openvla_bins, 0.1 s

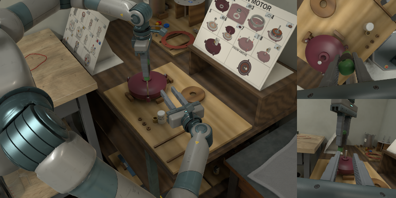R 77 -27 1318, -39 -58 71, 92 -31 25, 34. L -7 -117 1421, 8 75 66, -16 66 -73, 33. Base. Camera 1055, -8 -75 -66

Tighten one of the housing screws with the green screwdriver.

128 128 128 128 128 128 67 127 128 128 132 161 157 1 128 128 128
